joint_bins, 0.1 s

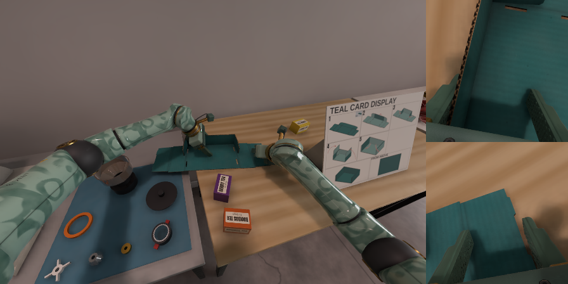R joints 50 24 -44 97 42 -83 -114, 649 -134 18, 70 13 -70, 10 -99 -8, 59. L joints 79 29 -72 75 -120 75 -60, 639 97 23, 21 -45 -87, -97 -21 -13, 73. Torso joints 236. Base. Head 9 43. Camera 191 12 476, 72 11 -68, 15 -99 0

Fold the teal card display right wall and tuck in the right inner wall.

128 127 128 128 127 129 128 137 128 128 128 128 128 128 128 169 128 128 128 128 128 128
